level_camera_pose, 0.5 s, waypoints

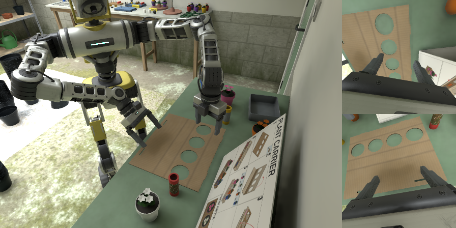R -102 611 645, 61 73 -31, -45 1 -89, 110. L 119 547 618, 0 100 0, 69 0 -73, 80. Base. Camera 664, -2 62 79, 100 3 0
R475653411561573469455501411110 L530637405500600500569500427080 B500500500

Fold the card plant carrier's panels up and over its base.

R475654411562572469455500411110 L535644405499600500590501455080
